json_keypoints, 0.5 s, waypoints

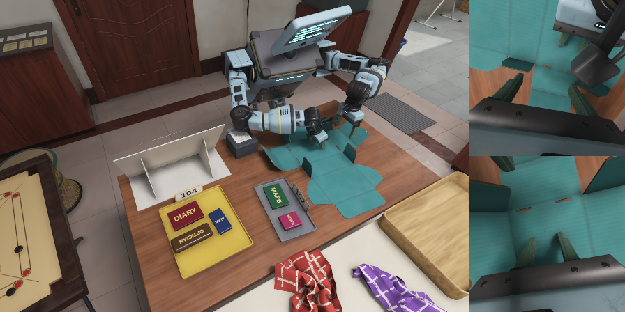R 547 21 18, -3 44 -90, 100 8 0, 43. L 583 102 113, 3 1 -100, -100 -9 -3, 90. Base. Camera 1304 -646 916, -66 20 -73, 30 95 -2
{"right": {"points": [550.7, -31.7, 125.7, 515.5, 18.1, 17.6, 578.3, 23.3, 17.9]}, "left": {"points": [578.8, 100.6, 233.1, 527.9, 96.8, 111.3, 637.5, 106.2, 115.0]}, "base": [0.0, 0.0, 0.000]}

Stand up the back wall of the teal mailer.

{"right": {"points": [550.4, -30.4, 112.5, 514.2, 17.9, 4.0, 577.8, 23.1, 3.9]}, "left": {"points": [664.5, 107.2, 226.4, 593.1, 101.8, 115.6, 701.5, 111.1, 99.8]}, "base": [0.0, -0.1, 0.000]}
